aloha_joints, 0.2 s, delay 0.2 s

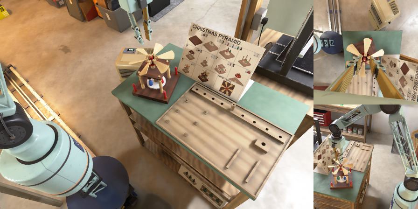R joints 6 22 107 0 50 -87, 708 -74 337, 1 0 -100, 99 -16 1, 33. Torso joints 173. Base. Camera 194 -720 903, 36 47 -81, 66 -74 -13
[0.108, 0.382, 1.870, -0.003, 0.876, -1.516, 0.19, 0.173, 0.000, 0.000, 0.000]

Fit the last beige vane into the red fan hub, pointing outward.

[0.095, 0.374, 1.848, 0.001, 0.916, -1.505, 0.54, 0.173, 0.000, 0.000, 0.000]
